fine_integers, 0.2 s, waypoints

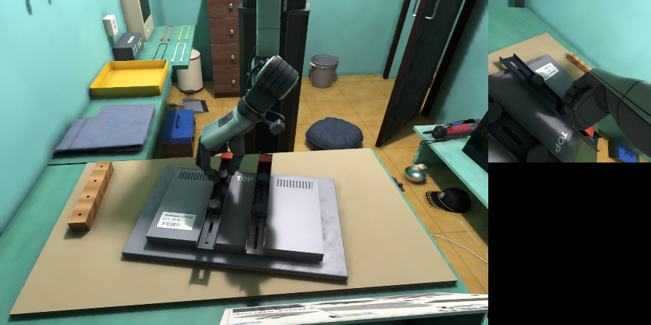R 577 -28 105, 0 0 -100, 27 -96 0, 19, tips 10 37 148, 32 74 150, 9 77 151, -13 50 70. Base. Camera 1128 142 595, -76 -16 -62, -20 98 -1
57652,-2810,10475,31091,4325,11,1892,1008,3727,14775,3234,7355,14963,921,7702,15055,-1334,5007,7031,0,0,0

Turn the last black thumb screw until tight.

57633,-2788,10505,30414,7763,-13,3335,1628,2955,14835,3139,8240,14957,819,8392,15006,-1334,4907,7533,-26,2,-11
